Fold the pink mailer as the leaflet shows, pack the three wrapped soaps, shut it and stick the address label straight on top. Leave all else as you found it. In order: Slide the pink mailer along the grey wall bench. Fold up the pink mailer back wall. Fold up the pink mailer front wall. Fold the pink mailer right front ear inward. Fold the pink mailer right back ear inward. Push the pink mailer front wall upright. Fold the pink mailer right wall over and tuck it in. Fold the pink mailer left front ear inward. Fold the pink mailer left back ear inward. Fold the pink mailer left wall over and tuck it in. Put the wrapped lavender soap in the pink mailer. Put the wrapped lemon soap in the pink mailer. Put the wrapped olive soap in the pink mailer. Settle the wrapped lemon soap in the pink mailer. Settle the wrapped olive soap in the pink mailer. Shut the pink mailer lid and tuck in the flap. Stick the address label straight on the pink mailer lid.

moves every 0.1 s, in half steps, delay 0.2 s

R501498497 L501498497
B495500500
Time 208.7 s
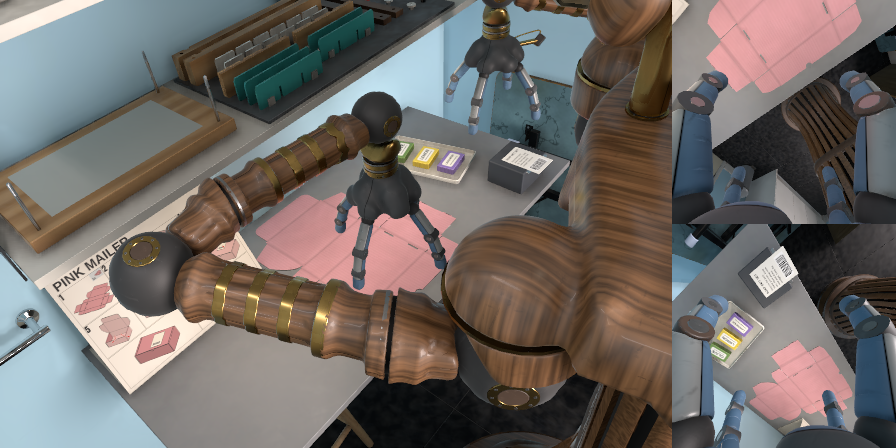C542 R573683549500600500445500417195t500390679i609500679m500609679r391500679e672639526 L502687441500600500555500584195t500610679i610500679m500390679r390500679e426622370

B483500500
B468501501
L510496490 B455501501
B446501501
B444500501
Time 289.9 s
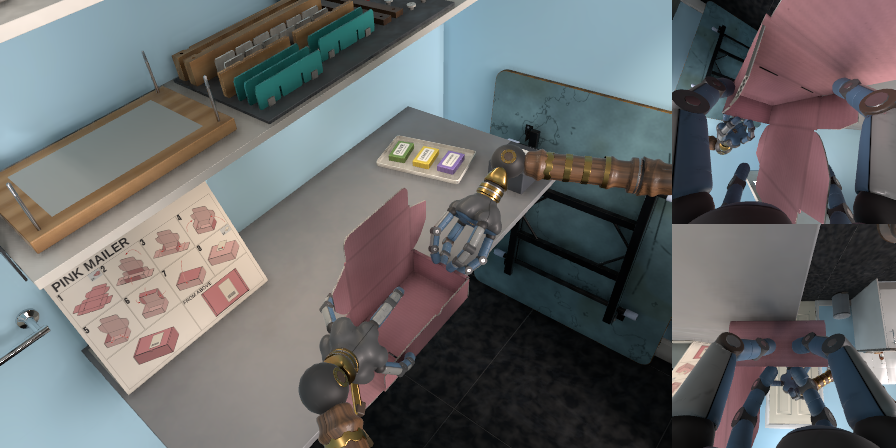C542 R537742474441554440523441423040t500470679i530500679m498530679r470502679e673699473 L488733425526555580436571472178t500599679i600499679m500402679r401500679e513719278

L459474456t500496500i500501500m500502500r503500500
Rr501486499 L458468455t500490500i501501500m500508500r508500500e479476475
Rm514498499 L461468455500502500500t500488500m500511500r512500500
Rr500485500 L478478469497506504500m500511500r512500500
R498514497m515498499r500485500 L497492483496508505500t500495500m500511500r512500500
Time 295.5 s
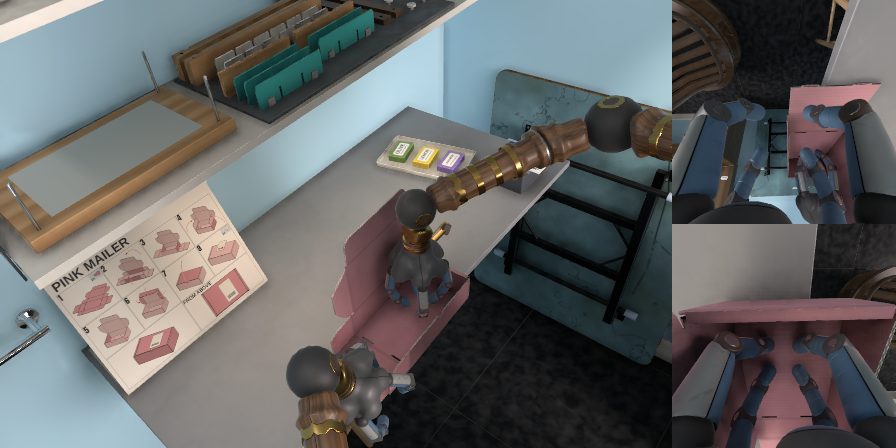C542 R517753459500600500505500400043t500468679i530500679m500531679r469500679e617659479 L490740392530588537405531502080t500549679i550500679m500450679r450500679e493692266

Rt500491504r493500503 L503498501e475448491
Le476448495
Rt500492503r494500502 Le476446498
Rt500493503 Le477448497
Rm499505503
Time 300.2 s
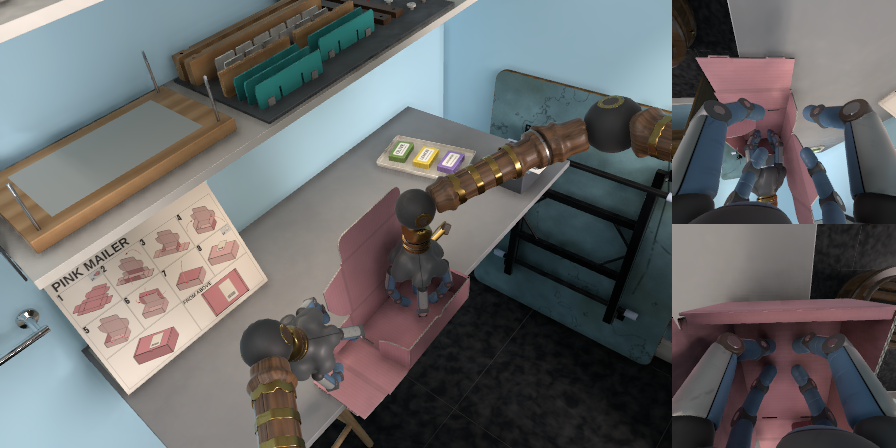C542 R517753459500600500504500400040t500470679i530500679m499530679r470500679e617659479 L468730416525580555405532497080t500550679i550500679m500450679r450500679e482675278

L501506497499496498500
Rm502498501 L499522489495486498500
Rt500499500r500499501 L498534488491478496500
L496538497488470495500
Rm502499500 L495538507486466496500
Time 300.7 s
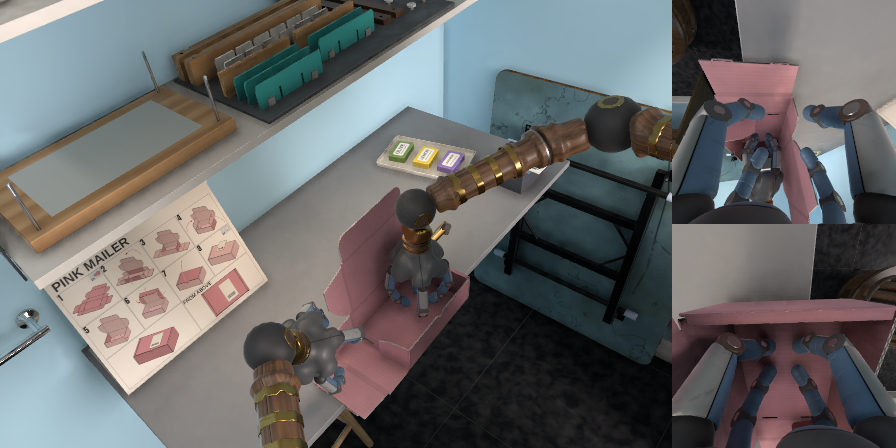C542 R517753459500600500504500400039t500470679i530499679m499530679r470500679e617659479 L468734414521582554407533487080t500550679i550500679m500450679r450501679e482676276

Ri500501501 L497538511486466496500e496496521
L500536512488468495500e495496524
L503534514489470497500
L514528520490476499500
Rm502500501 L528520530493486499500
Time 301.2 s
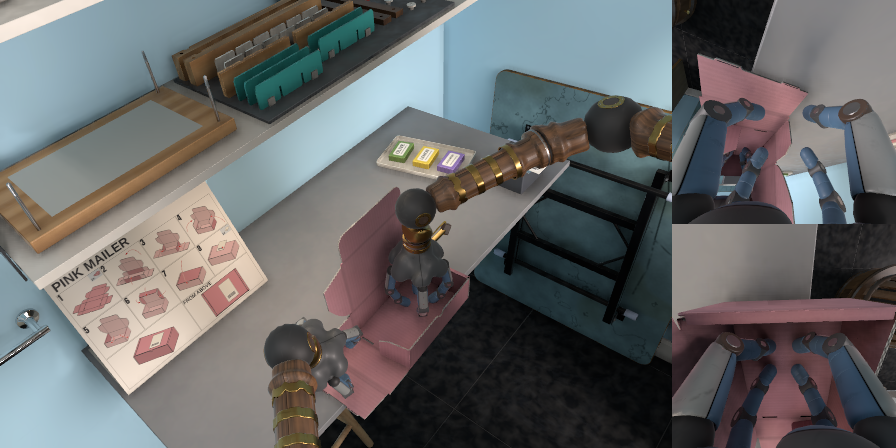C542 R517753459500600500505500400038t500471678i530499679m500529679r471500679e617659479 L466745417509587549417534455080t500550679i550500679m500450679r450501679e482676281

L548510524496492500500r500499500
Ri499501501m502501501 L569504491498492501500
L572500469e506508467
Rt500499501r499500501 L553498475497506504500e498494485
L534500490492516507500r502500500
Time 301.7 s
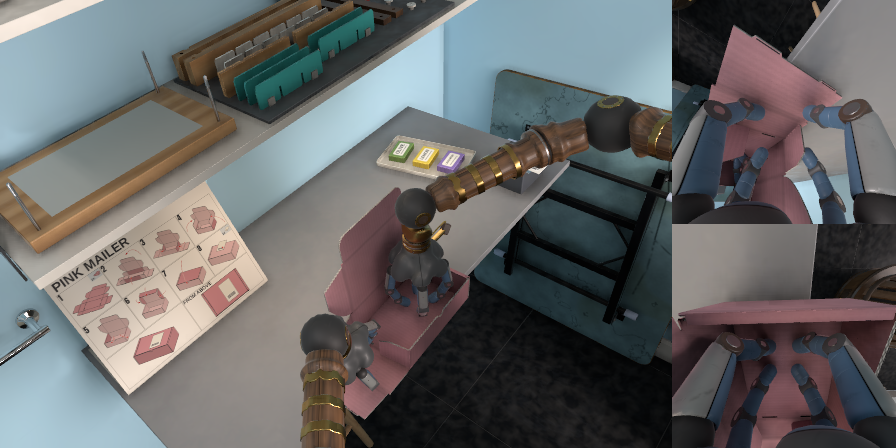C542 R517753459500600500505500400038t500471678i530499679m500529679r471500679e617659479 L479748417505588546422532446079t500550679i550500679m500450679r449500679e483678280

Ri499502501m502502501 L527502499491520508500
L525502504491520508500r503500500
L521500513489520509500
L517500522485520511500m501499500
Rm501502501r499499501 L517502527485522513500r501498500
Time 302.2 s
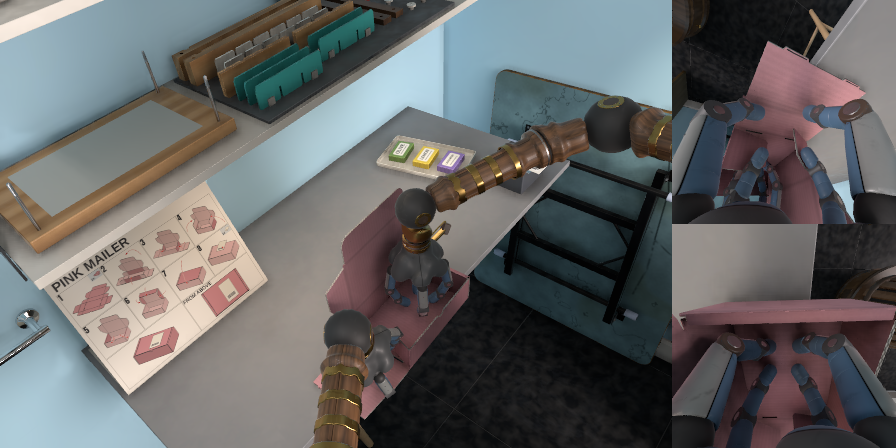C542 R517753459500600500505500400038t500471679i530500679m500529679r470500679e617659479 L486748416505592539412522458079t500550679i550500679m499451679r451501679e480673286

Rm501503501 L516502528486522512500
Rt500498501 L515502526487520510500r499498500
L515502526489520509500
L516504525490520510500r498498500
L516504528488522511500
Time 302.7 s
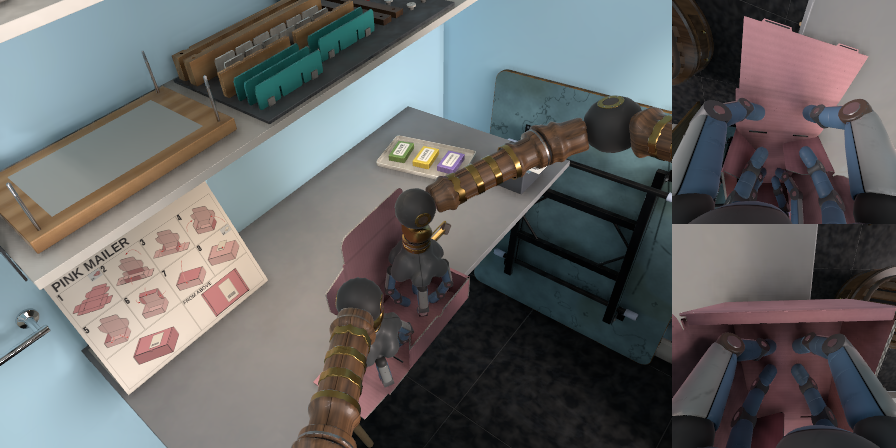C542 R517753459500600500505500400038t500471679i530500679m500529679r470501679e617659479 L490749423502596526404509474079t500550679i550500679m500451679r452501679e478666301

Rt500497501 L515502535485526511500r497498500
Rm500503501 L515500535489524509500r497499500e505474570
Rr498498501 L511500519494514506500
Rm500503501 L502490499497504504500m500499500
L494470481496498505500r498501500
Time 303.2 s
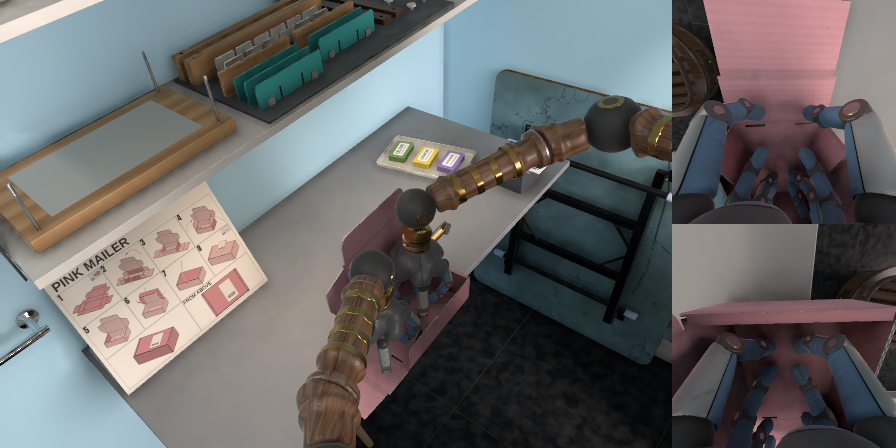C542 R517753459500600500505500400039t500471679i530500679m500529679r470501679e617659479 L493749430499599517400500493079t500550679i550500679m500450679r450498679e479661316

Rm501503501 L492458477496498505500
Rr499497501 L495474487
L501494497r499501500
Lr500501501
hold
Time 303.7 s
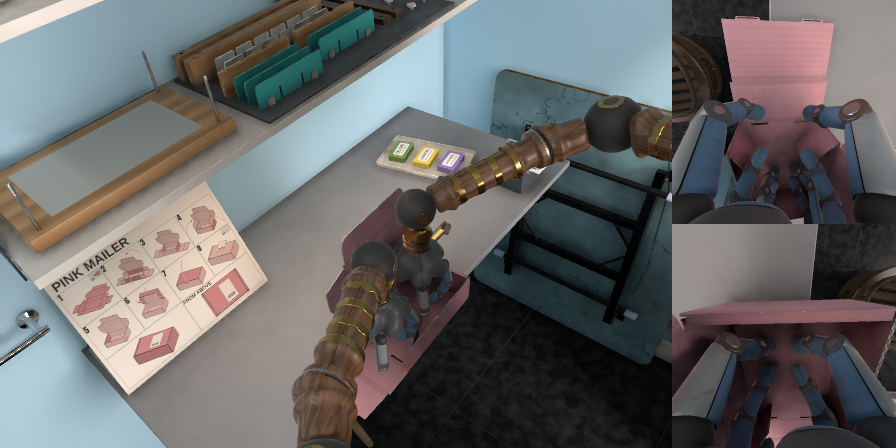C542 R518753459500600500505500400040t500470679i529500679m500530679r470501679e617659479 L492743426496599515400497492080t500550679i550500679m500450679r449499678e477657314

Ri500501501
Rr499497501 Lr500501500
L499502498r500502500
Rm500504502
hold
Rr499496501 Lr500501500
Lm501499500
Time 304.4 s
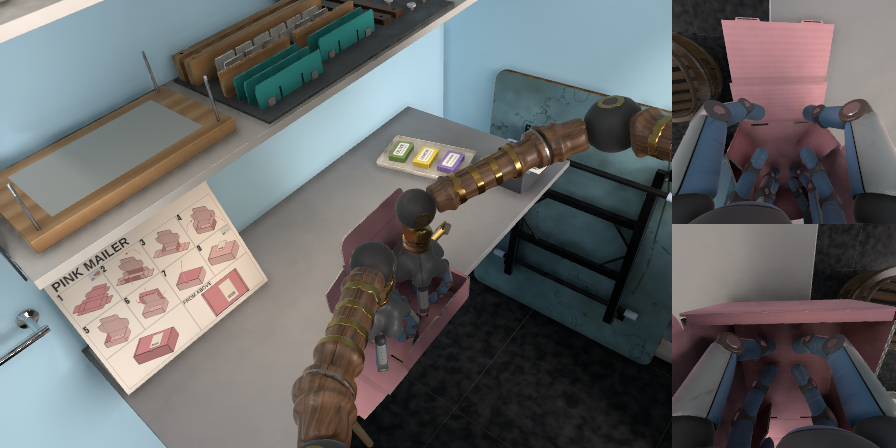C542 R518753459500600500505500400040t500470679i529500679m500530679r470500679e617659479 L492743426496599515400497492080t500550679i550500679m500450679r450501679e477657314

L501500497
L492500482503494489500
Ri501500501 L481502462510488476500r500500499
L474502450513484470500e499538413
L474502446515484469500r500499500e505540410
L480502447514484472500
Rt500498502 L488504447512482473500m500501500
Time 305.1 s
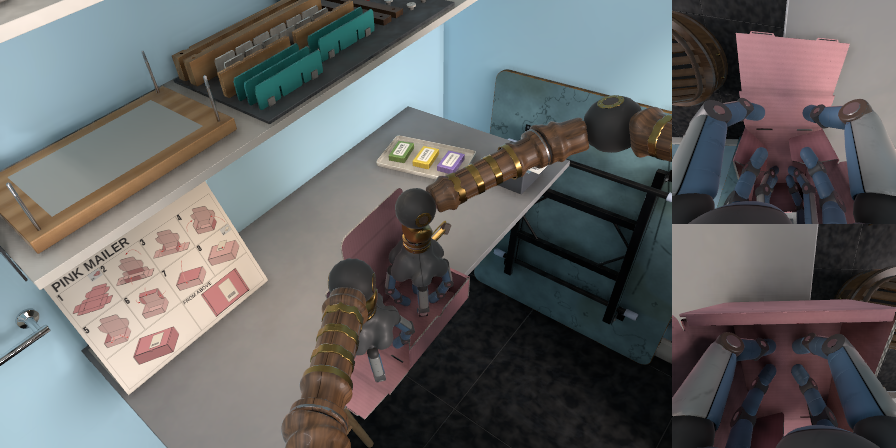C542 R518753459500600500505500400040t500470679i529500679m500530679r471499679e617659479 L488744418511597522403515483080t500550679i550500679m501450679r450501678e477664296

Rr499499502 L502502446513478474500
L513500442513476474500m499501500
L520500441512474477500e533546408
Rt500497501r498499501 L521500440512474477500e540544408
L524502441512474477500e548548411
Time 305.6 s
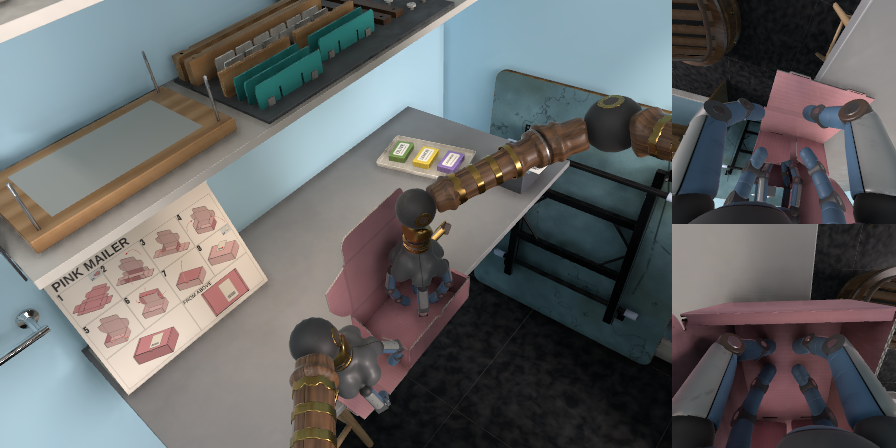C542 R517753459500600501505501400039t500471679i530500679m500530679r471499679e617659479 L488744403528588538415541468080t500550679i550500679m500450679r450500679e484677270

Rr497500501 L521502440512474477500e557550413
L522502442512474477500e563548416
L522502442512474477500e568546421
Rt500497501m499503502 L523508451510474476500
Rr497501501 L522514462510474476500
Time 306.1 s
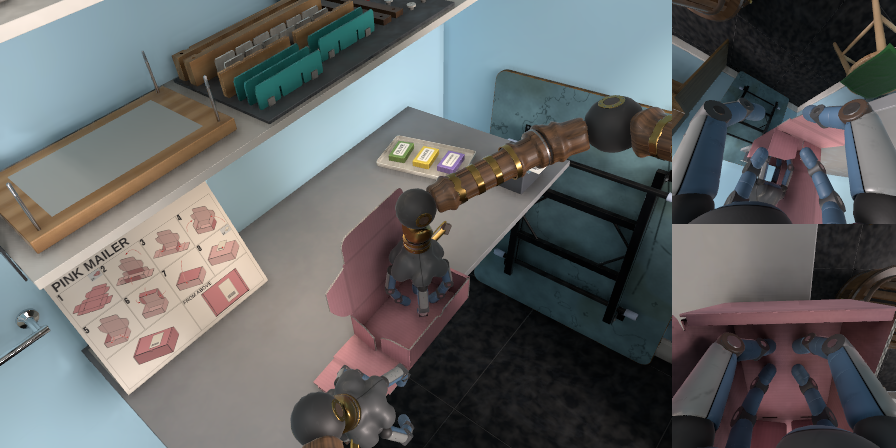C542 R517753459500600500505500400040t500471679i530500679m500530679r471499679e617659479 L493744387533576556436562455079t500550679i550500679m500450679r450500679e501690245

Ri502500501 L520526475508474477500
Rm499504502 L517534486506474478500
Rr497502501 L517540493506474478500
L514544497504474479500
L509556500505480484500
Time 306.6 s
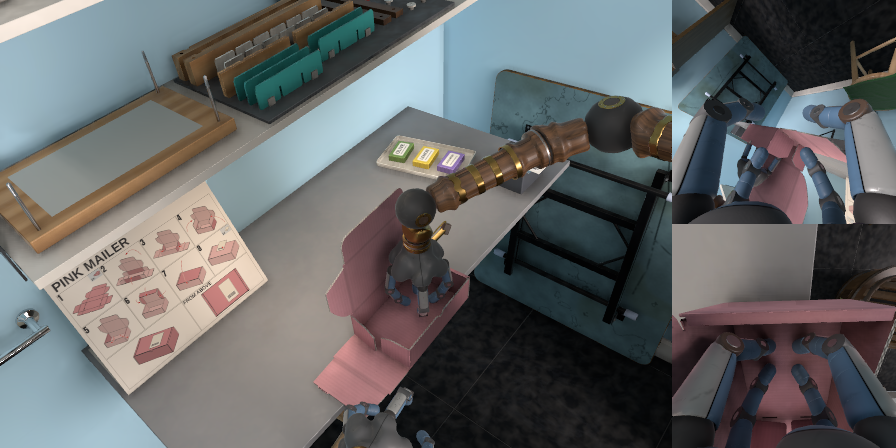C542 R517753459500600500505500400040t500470679i530500679m500530679r471499679e617659479 L498750379532563571463577448079t500550679i550500679m500450679r450500679e520703233

Rr497502501 L502568503503486489500e533534509
L487550514e505520520
Rr497502502 L473518522499498498500
L467500530
Rr497502502 L468496529
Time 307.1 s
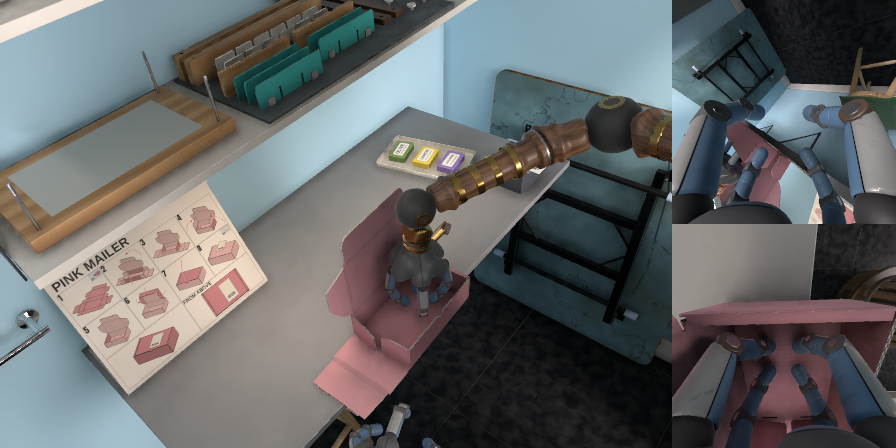C542 R518753459500600500505500400040t500470679i530500679m500530679r470500679e617659479 L498763381529557577480582446079t500550679i550500679m500451679r450500679e526711237

L480470521498502501500
L493436508499504503500
L501434502501508506500e472472495
Rm498504502 L503452501505514509500e475478500
L504464503506518510500
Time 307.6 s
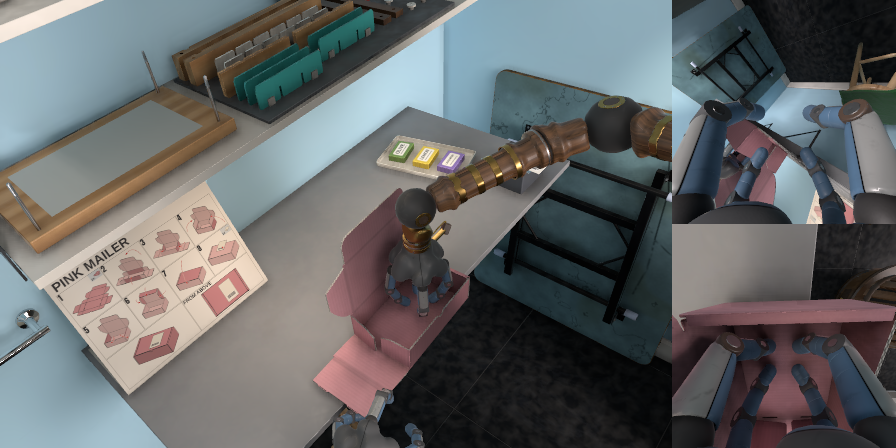C542 R517753459500600500505500400040t500470679i530500679m500530679r470500679e617659479 L492755386530558576478581446079t500550679i550500679m500451679r450500679e518707240

L504466503507518512500
Ri502499501 L506468506507518512500r500499500
L507470508507520512500
L508472509506520515500
L508474509508520514500r500498500
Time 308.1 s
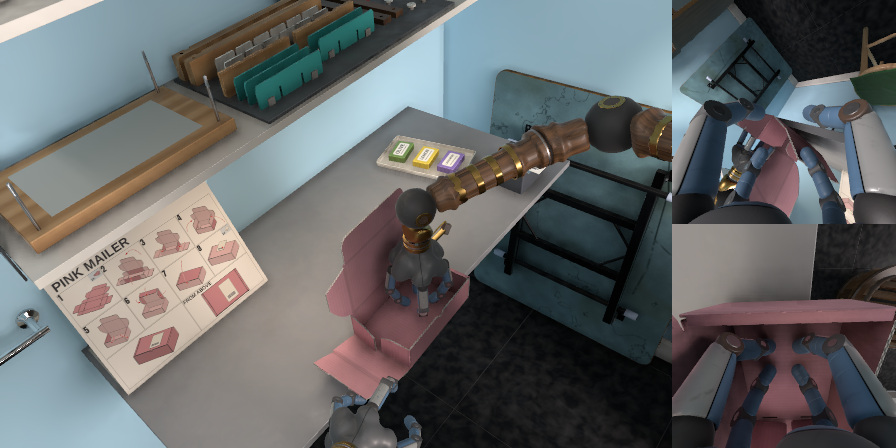C542 R517753459500600500505500400040t500470679i530500679m500530679r470500679e617659479 L493745386536557573461581456079t500550679i550500679m500451679r450501679e513704242

Rr497503501 L507482508505514509500
Lr501498500
hold
Rr497502502 Lr501498500
hold
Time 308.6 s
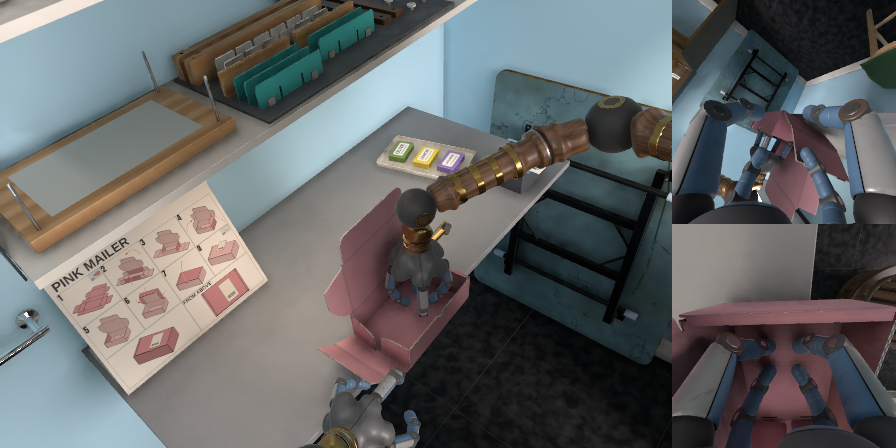C542 R517753459500600500505500400040t500470679i530500679m500530679r470500679e617659479 L494741388540558571450579464079t500550679i550500679m500451679r450501679e510702244

Ri503499502 Lr501498500
hold
hold
Rm497505503 L504498503
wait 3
Rt500498502 L507492508503508505500
L510486513507516512500
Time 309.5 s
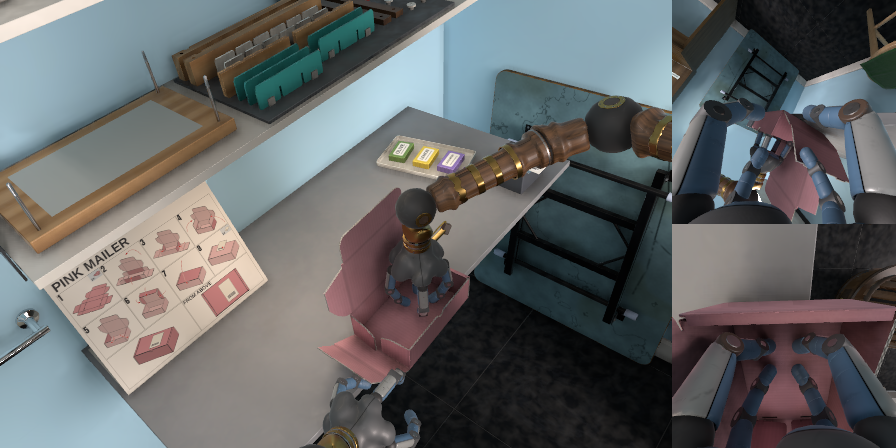C542 R517753459500600500505500400040t500470679i530500679m500529679r470500679e617659479 L494741388540558571450579464079t500550679i550500679m500451679r450500679e510702244

Rm497505502 L512484516508518514500e480490518
L513482518507518512500
Rt500497501i503499501 L511484519507516512500
Rr497501501 L511488519509516511500r500498499
L513490518509516511500
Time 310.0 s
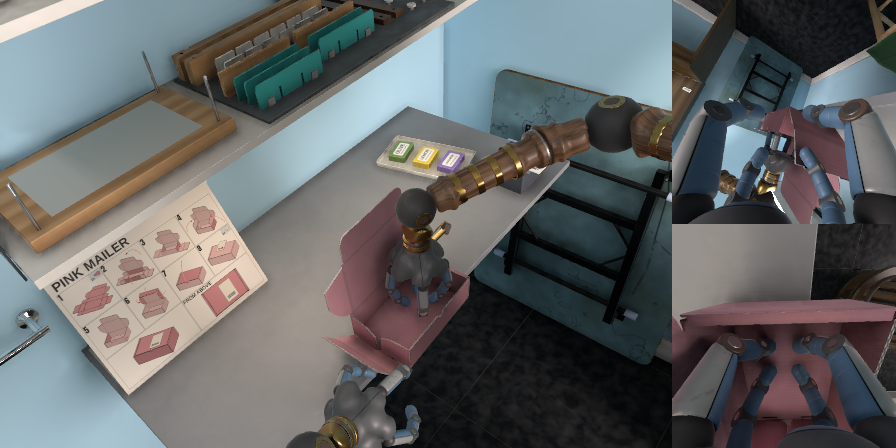C542 R517753459500600500505500400039t500471679i530500679m500530679r470501679e617659479 L496737391544558569438575476079t500550679i550500679m500451679r451500679e506700248

L513490518509516511500
L511492519508516509500
L508494518506516510500r500498501
Rr497500501 L511496519507516512500
L508498514509516511500r499499501
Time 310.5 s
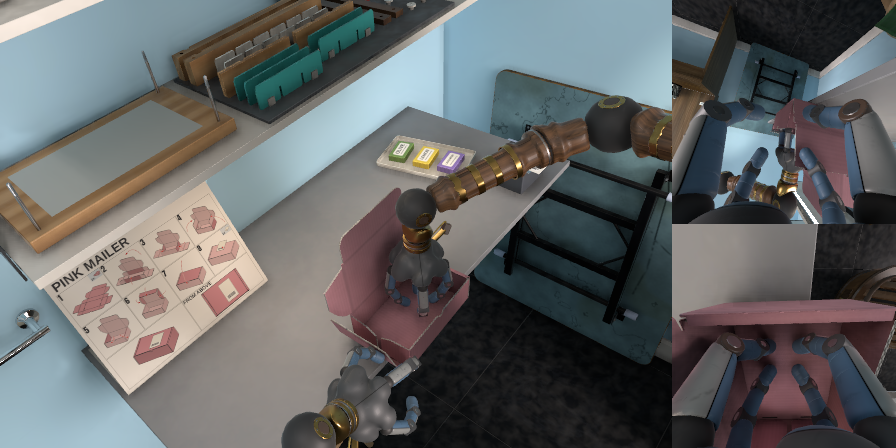C542 R517753459500600500505500400039t500471679i530500679m500530679r470501679e617659479 L498735396548557566429570492079t500550679i550500679m500451679r451499678e503700254

Rm496505502 L491508496505516513500e488492511
Rt500497501 L474520478502514515500r499500500e488484502
Ri504498502r498500502 L466526469502514515500e492486498
L464528465500514516500
L456532463494514522500
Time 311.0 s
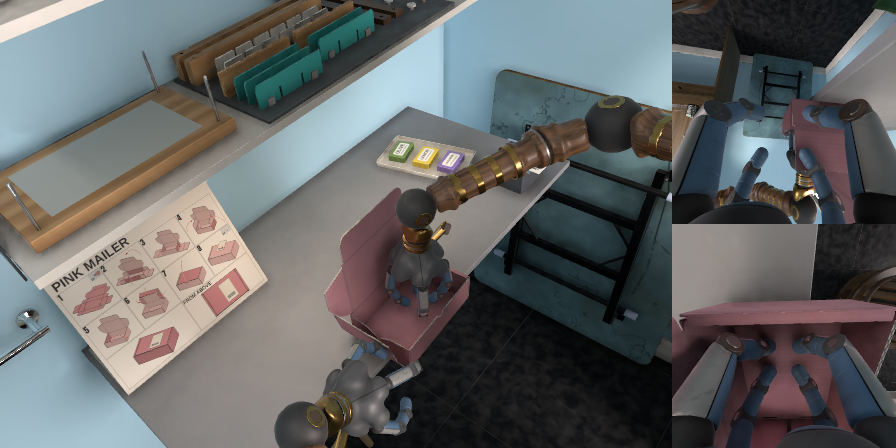C542 R517753459500600500505500400040t500470679i530500679m500530679r470500679e617659479 L496737395550560562420560506079t500550679i550500679m500451679r451499679e501698255

L447536468489512525500r499500500
L438524505e464470534
L430508544495500503500r500501500e455472567
Rm498504503 L429500565496496500500e454474586
Rm499504503 L435494569497496499500e463478585
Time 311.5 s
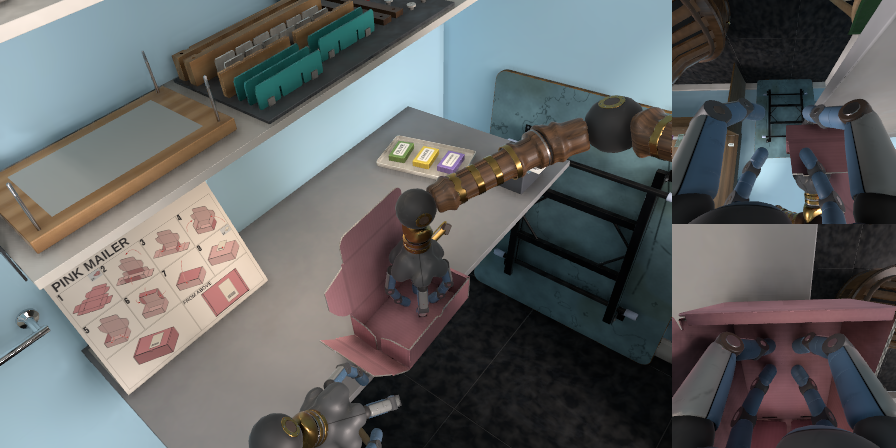C542 R517753459500600500505500400041t500470679i530500679m499530679r470500679e617659479 L481745390546570554413548512079t500550679i550500679m500451679r450499679e494692261

Rt500498501 L475484567505496493500e482496565
Rm499504502r497500501 L521472562511494487500e499514539
L546464561515496487500e508522527
Rt500499501i503499501r496501501 L553460562515498489500e508522527
Rm500504502 L552470560509498492500e505516529
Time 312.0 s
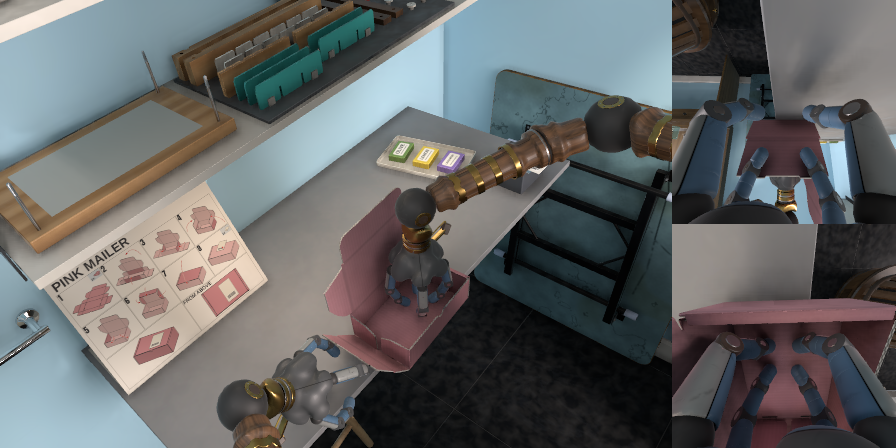C542 R517753459500600500505500400041t500470679i530500679m499530679r471500679e617659479 L474741407550564558417554511079t500550679i550500679m500451679r450500679e490692276

L550480557506500494500m500499500e502510531
Ri503500502 L545490548502500499500e499504531
Rr497500502 L539494540497498504500e494496526
Rt500499501 L535498533492500509500e484480529
Rm501503502 L529502532483500514500e474462535
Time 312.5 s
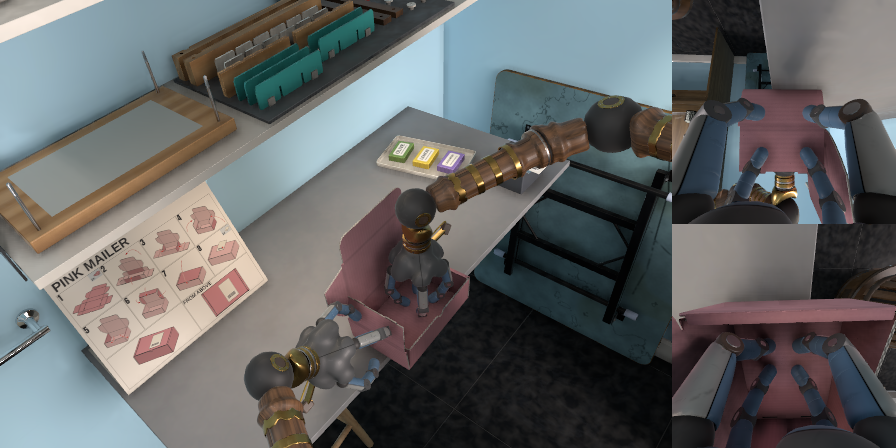C542 R517753459500600500505500400041t500470679i530500679m499530679r470500679e617659479 L487735422553559562419557514079t500550679i550500679m500451679r450501679e490693283

L528510530476500518500m499498501e470450544
L524516526477500520500m499497501r499499501e473450545
Ri502500501 L516514516486500512500r499498501
L507506508494500506500
Rm502503502
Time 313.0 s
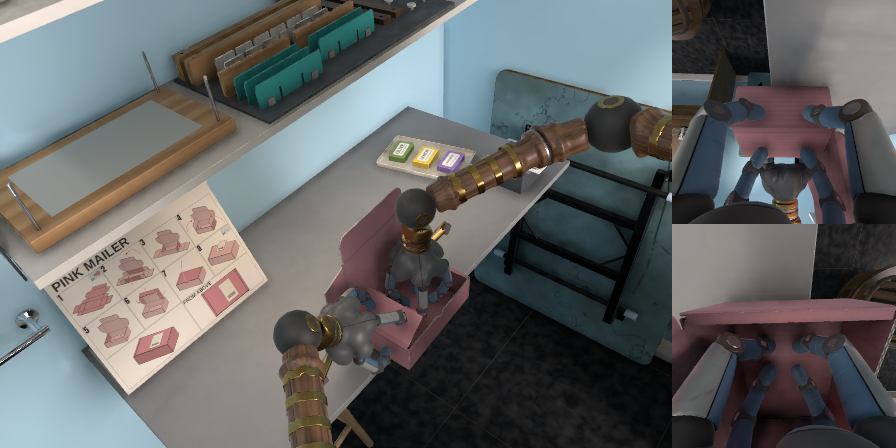C542 R517753459500600500505500400041t500470679i530500679m499530679r470500679e617659479 L493737429543574551412547506079t500550679i550500679m500451679r451500679e484683291

Rr497499501 Lm500501500r499500500
Rm502502502 Lm500501500
L503502501498500501500
L508508502491500508500
L513514507483500514500
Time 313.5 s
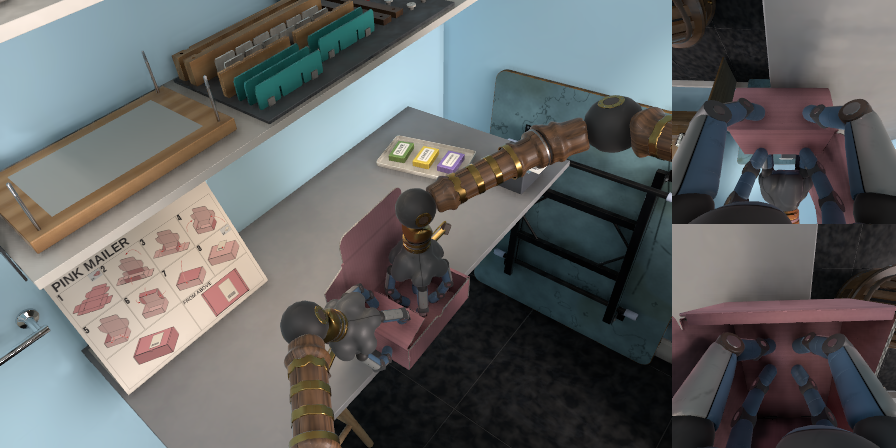C542 R517753459500600500505500400040t500470679i530500679m499530679r470500679e617659479 L493738429542576550412546505081t500550679i550500679m499449679r450499679e484682292

Rm503502501 L512514509482500517500m501501500r500501500
L508512507484500516500m501501500
L506510506483500514500m501501500r501501500
L506510506483500514500r501500500e489462545
Rm504502501r498499501 L506510506484500516500e490460547
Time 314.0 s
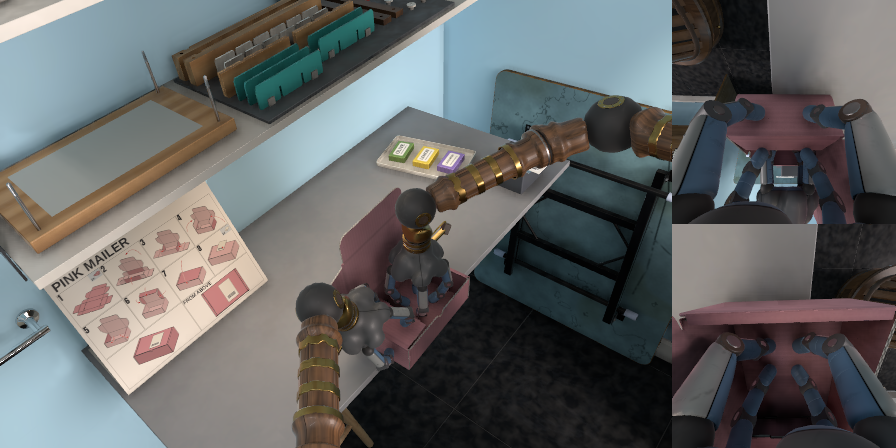C542 R517753459500600500505500400040t500470679i530500679m499530679r470500679e617659479 L495741430533586539407536499080t500550679i550500679m499450679r449500679e481674300

L506510506482500517500m501500500
L506512506481500515500
L507512508481500515500
Ri501500501 L507518505479500519500t500497499i495500499m500505499r505500499
Rm504501501 L506522503477500520500t500494499i492500498m500508498r508500498
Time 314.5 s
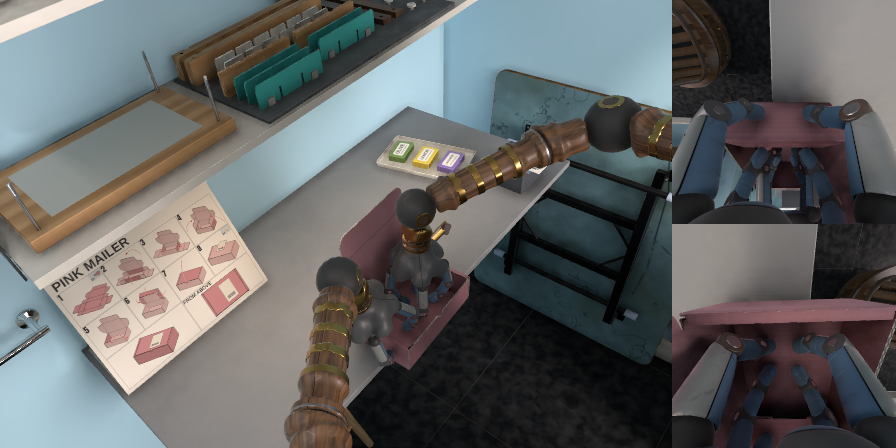C542 R517753459500600500505500400041t500470679i530500679m499530679r470500679e617659479 L495744431520595524403522495080t500550679i550500679m500450679r450500679e479665312

L504520503482500517500t500495499
Rt500499500m504501501r498498501 L501516502486500512500
L499512498491500508500
L499512498
L498510497
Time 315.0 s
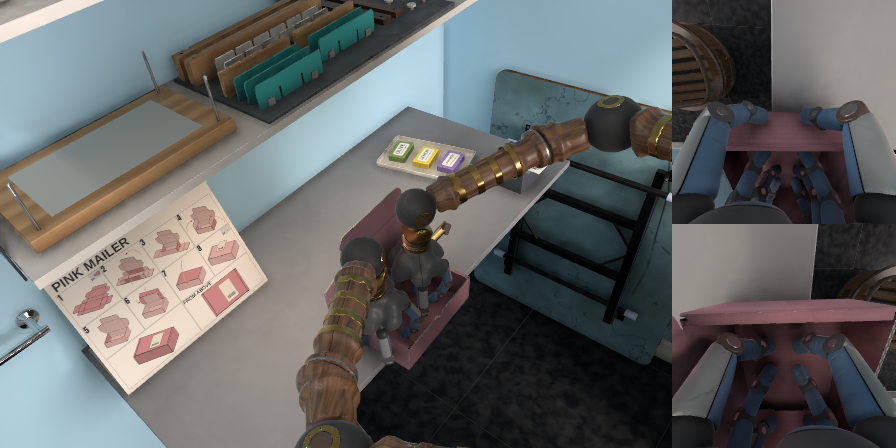C542 R517753459500600500505500400040t500470679i530500679m501530679r470500679e617659479 L496749431507599508401507492068t500544678i543501677m500457677r457499677e480660324

L498510497498500501500r501501500e501498506
L498508497
Rt500500501m501502502r499498501 L498506497
L498506497
L498506497
